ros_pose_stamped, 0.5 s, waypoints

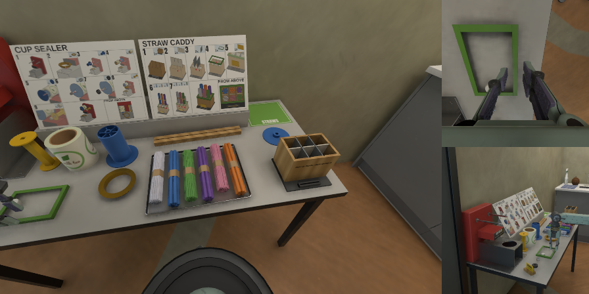R 551 541 55, 0 -1 -100, -100 2 0, 30. Base. Camera 236 -14 551, 69 -12 -72, -17 -98 0
pose: {position: {x: 0.5514, y: 0.5409, z: 0.0552}, orientation: {x: 0.700, y: -0.714, z: 0.001, w: 0.003}}
gripper: {position: 0.0300}
base: {forward: 0.0000, left: 0.0000, turn_left: 0.000}

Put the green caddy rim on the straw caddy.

pose: {position: {x: 0.5523, y: 0.5419, z: 0.0253}, orientation: {x: 0.702, y: -0.712, z: 0.000, w: -0.003}}
gripper: {position: 0.0246}
